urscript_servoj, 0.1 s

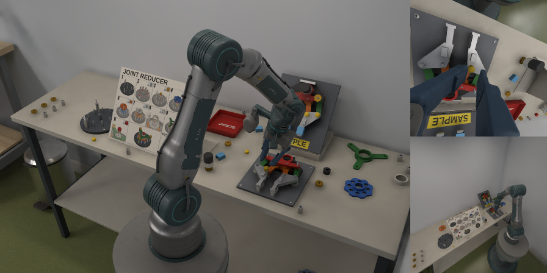R joints 11 18 120 20 49 -35, 457 -17 948, -5 28 -96, -16 95 28, 23. Torso joints 143. Base. Camera -538 -680 1911, 59 56 -59, 66 -75 -5
servoj([0.1945, 0.3224, 2.0953, 0.3542, 0.8574, -0.6177])
rq_move(189)
set_torso([0.143])
set_base([0.000, 0.000, 0.0000])

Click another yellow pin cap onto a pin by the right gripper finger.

servoj([0.2516, 0.2490, 2.1256, 0.3505, 0.8889, -0.5613])
rq_move(184)
set_base([0.000, 0.000, 0.0002])
